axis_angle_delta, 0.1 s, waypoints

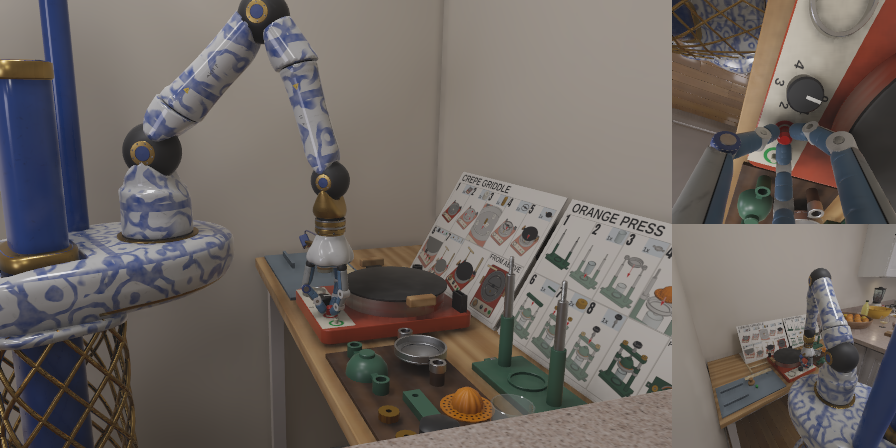R 298 -265 56, -1 0 -100, 85 -52 -1, 13, tips 0 -14 146, 14 8 146, -12 7 146. Base. Camera -349 -1110 462, 60 77 -22, 79 -62 0

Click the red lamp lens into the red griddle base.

position: 0.0 0.0 -0.1; gripper: 2.0; thumb: 0.0 -0.4 0.0; index: 0.4 0.2 0.0; middle: -0.4 0.2 0.0
base: 0.0 0.0 0.0
